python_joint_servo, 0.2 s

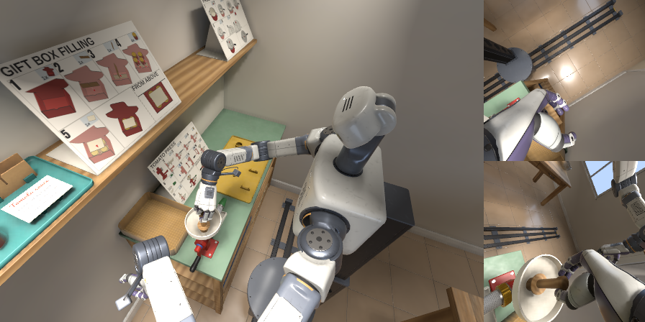R joints 53 9 -56 99 71 -80 -55, 455 123 1118, 29 17 -94, -51 86 0, 22, tips 15 27 124, 24 64 125, 7 64 125, -10 43 56, -22 42 51. L joints 71 75 -74 111 69 -84 -137, 530 431 1139, 78 18 -60, 62 -3 79, 43, tips 16 -18 125, 24 -75 125, 6 -75 125, -10 -40 66, -21 -39 59. Torso joints 867. Base. Camera 196 510 1891, 21 -67 -72, -93 -36 6
right.servo_j([0.924, 0.151, -0.981, 1.721, 1.234, -1.388, -0.959])
right.gripper.move(0.022)
right.move_thumb(0.015, 0.027, 0.124)
right.move_index(0.024, 0.064, 0.125)
right.move_middle(0.007, 0.064, 0.125)
right.move_ring(-0.010, 0.043, 0.056)
right.move_little(-0.022, 0.042, 0.051)
left.servo_j([1.246, 1.308, -1.288, 1.943, 1.199, -1.462, -2.399])
left.gripper.move(0.043)
left.move_thumb(0.016, -0.018, 0.125)
left.move_index(0.024, -0.075, 0.125)
left.move_middle(0.006, -0.075, 0.125)
left.move_ring(-0.010, -0.040, 0.066)
left.move_little(-0.021, -0.039, 0.059)
torso.move(0.867)
base.move(0.000, 0.000, 0.000)

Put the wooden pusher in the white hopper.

right.servo_j([0.907, 0.156, -0.991, 1.715, 1.224, -1.371, -0.975])
right.gripper.move(0.007)
right.move_thumb(0.016, 0.043, 0.120)
right.move_index(0.023, 0.058, 0.123)
right.move_middle(0.006, 0.054, 0.121)
right.move_little(-0.021, 0.041, 0.051)
left.move_thumb(0.015, -0.018, 0.125)
left.move_middle(0.006, -0.076, 0.125)
